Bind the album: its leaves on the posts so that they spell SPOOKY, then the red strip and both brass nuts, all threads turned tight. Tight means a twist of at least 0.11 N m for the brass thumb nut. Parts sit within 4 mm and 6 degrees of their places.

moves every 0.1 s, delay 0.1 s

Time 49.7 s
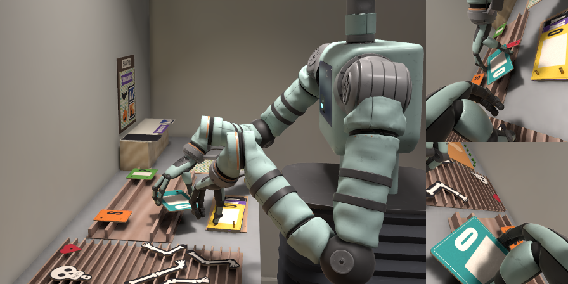C515 R480613531497600497412496453080t513489603i517584605m503585605e542584605 L501608491500600500573500432032t513483604i520438605m506438605e562599429

R510499503499472499500
R510499503499472499500
R510499503499472499500
R510499503499472499500
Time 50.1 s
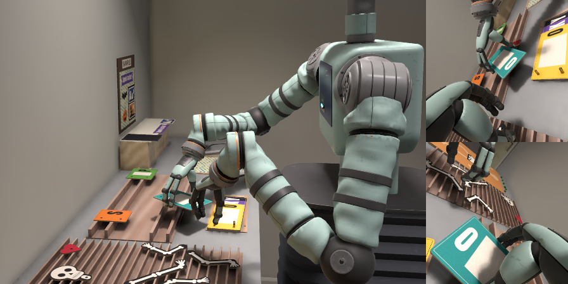C515 R484613532500600495440496420080t513489603i517584605m503585605e539576613 L501608491500600500573500432032t513483604i520438605m506438605e562599429

R510499503500472499500
R510499502500472499500e491491498
R510499502500472498500e491494495
R510498502500472498500e489495493
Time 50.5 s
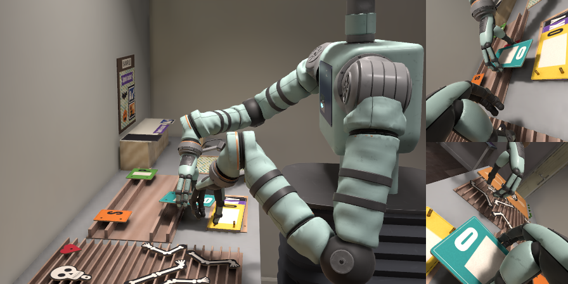C515 R489614533503600495479496402080t513489603i517584605m503585605e536570615 L501608491500600500573500432032t513483604i520438605m506438605e562599429

R510498502500472499500
R510499502500472499500
R511499502501472499500
R511498502501473499500
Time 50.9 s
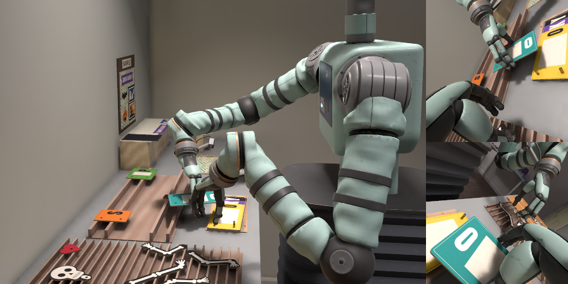C515 R494614534507600497527496404080t513489603i517584605m503585605e529567610 L501608491500600500573500432032t513483604i520438605m506438605e562599429

R511498502501473499500
R511499502501472499500
R510499502501472499500
R510498502501473499500
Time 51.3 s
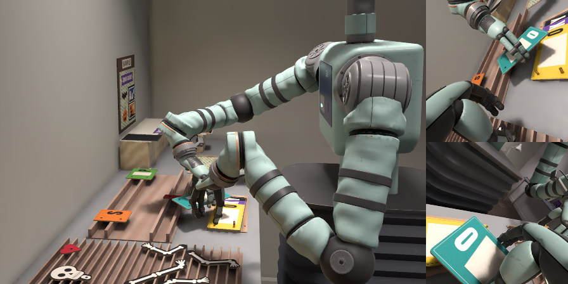C515 R498614535508600501560496420080t513489603i517584605m503585605e525565606 L501608491500600500573500432032t513483604i520438605m506438605e562599429

R511498502501473500500
R511499502501473500500
R512500502501473499500
R516502503501474499500
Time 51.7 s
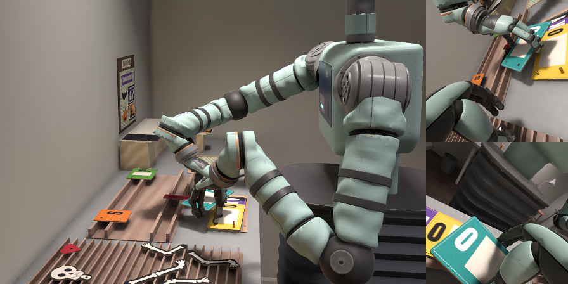C515 R502614537507600505588496452080t513489603i517584605m503585605e520562600 L501608491500600500573500432032t513483604i520438605m506438605e562599429

R520505504501477500500
R520507504501485500500
R516508504501494500500
R509504503
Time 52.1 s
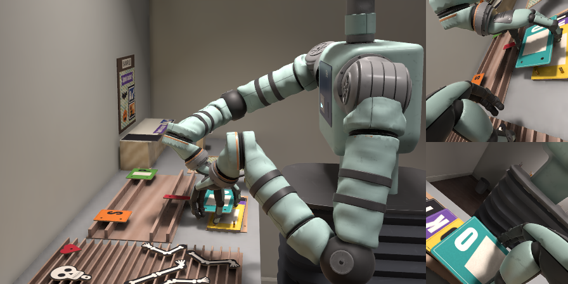C515 R509616538505599509599496484080t513489603i517584605m503585605e519562597 L501608491500600500573500432032t513483604i520438605m506438605e562599429

R504500501500500500500
hold
hold
R503501496499500501500
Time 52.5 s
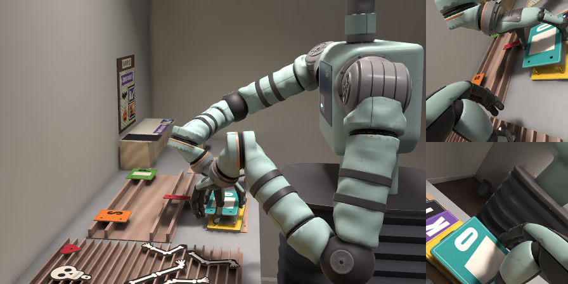C515 R512618539505599509599496485080t513489603i517584605m503585605e520563597 L501608491500600500573500432032t513483604i520438605m506438605e562599429

R506503491
R506504490498499501500
R505505492498499502500
R504504496
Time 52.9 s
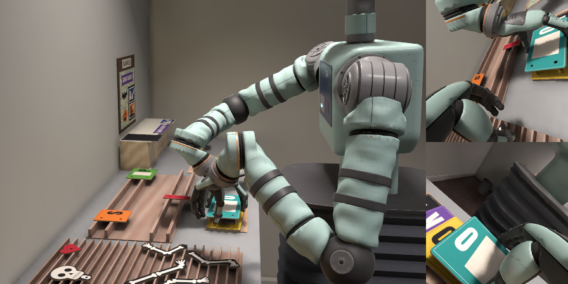C515 R513619536504600507599497486080t513489603i517584605m503585605e520565596 L501608491500600500573500432032t513483604i520438605m506438605e562599429

R502503499
R501502500
R501501500
R501501501
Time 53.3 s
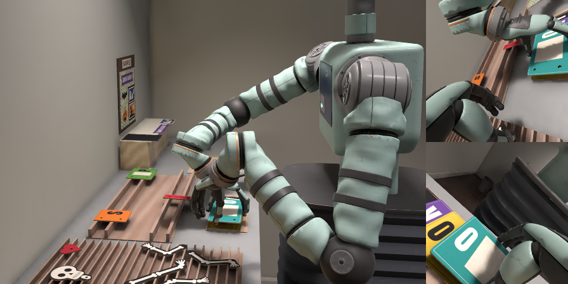C515 R514621535503600506599498486080t513489603i517584605m503585605e521567595 L501608491500600500573500432032t513483604i520438605m506438605e562599429

R501502501
hold
hold
hold
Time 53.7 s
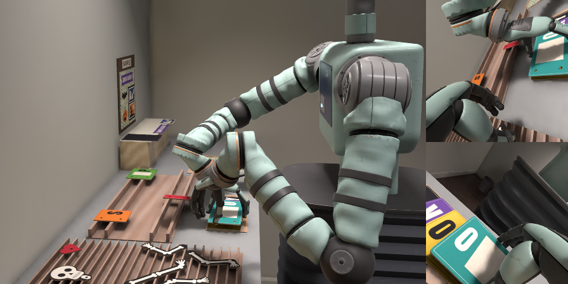C515 R514622535503600506599498486080t513489603i517584605m503585605e522567595 L501608491500600500573500432032t513483604i520438605m506438605e562599429

R500502500
R500505500
R501506500
R501505500
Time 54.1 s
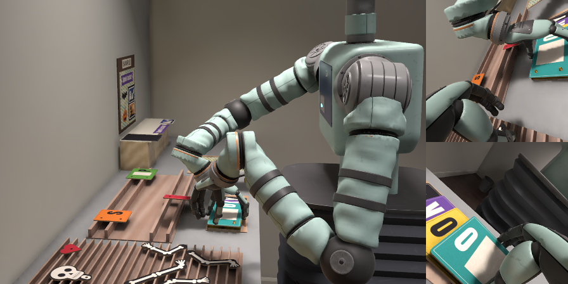C515 R514624535503600506599498486080t513489603i517584605m503585605e522568594 L501608491500600500573500432032t513483604i520438605m506438605e562599429

R501502500
hold
R501499500
hold
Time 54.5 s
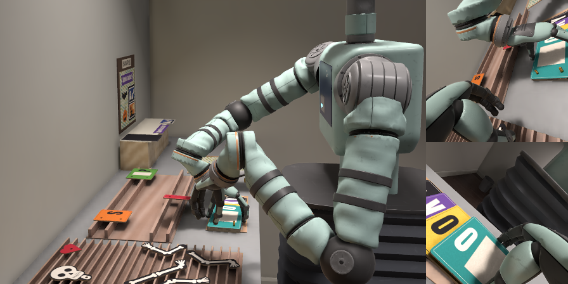C515 R514626535503600507599498486080t513489603i517584605m503585605e523569594 L501608491500600500573500432032t513483604i520438605m506438605e562599429

Rt500502501i500498501
Rt500501500i500499500
Rt500499500i500501500m500501500
Rt500499500m500502500
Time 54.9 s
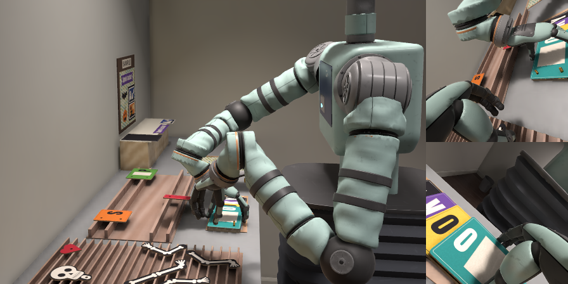C515 R514626534503600506599498486080t513488603i517585605m503585605e523569594 L501608491500600500573500432032t513483604i520438605m506438605e562599429

Rt500498499i500502500m500503500
Rt500495497i500505499m500506499
Ri500507497m500507498
Rt500498499
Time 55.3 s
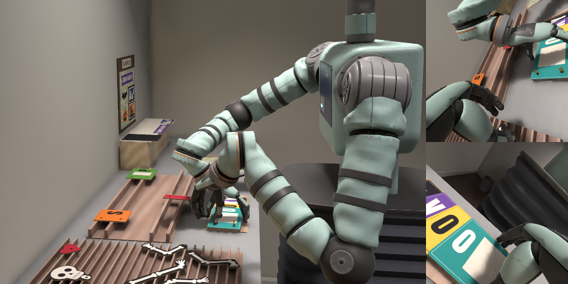C515 R514626534503600506599498486080t513486601i518589604m503590605e523569594 L501608491500600500573500432032t513483604i520438605m506438605e562599429

Rt500501500
hold
hold
R501492501t500496498i500508495m500504497 L498496493500499500500
R501483501 L495492485500498500500
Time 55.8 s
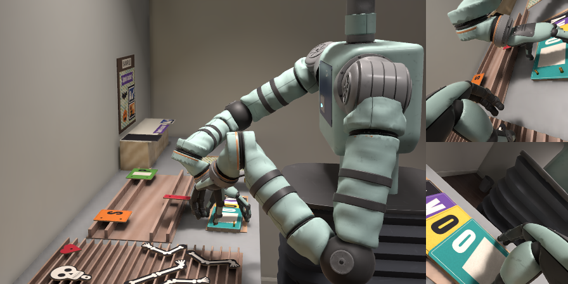C515 R514626534503600506599498486080t513486601i517590604m503593603e523569594 L501608491500600500573500432032t513483604i520438605m506438605e562599429

R499473502500503500500 L491488475500497500500
R496468506500507500500i501504497e496484513 L486485465500495500500
R489477514500516500500i501503498 L484482459500494500500
R482489523499525500500 L483481457500493500500e495486477
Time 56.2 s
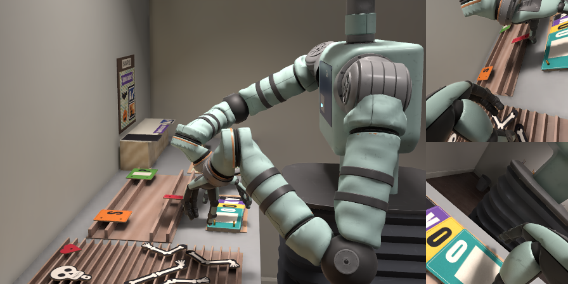C515 R513615536503600506598499481080t513482599i517595602m503597601e520563598 L497603480500600500577500436032t513483604i520438605m506438605e560596422

R479496527499529500500i500503498 L483481457500493500500e495487479
R478498528499530500500 L483480458499494500500e495485479
R479500528499530500500 L484481459499494500500e495484480
R479500527499530500500 L485483462500494501500e497486483
